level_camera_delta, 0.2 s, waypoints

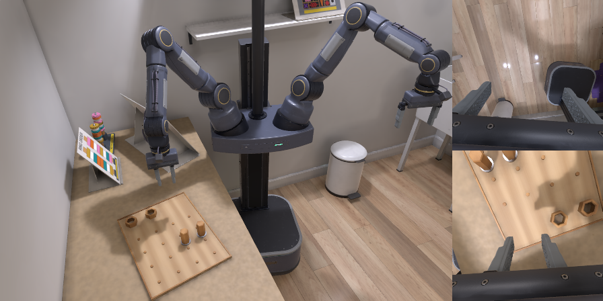R -264 773 926, 3 99 -13, -97 0 -25, 42. L 645 610 1000, 0 100 0, -100 0 -8, 110. Base. Camera 1730, -3 57 82, 100 5 0

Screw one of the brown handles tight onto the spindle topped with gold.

R538510460504484501500 L500500500500500500500 B500500500
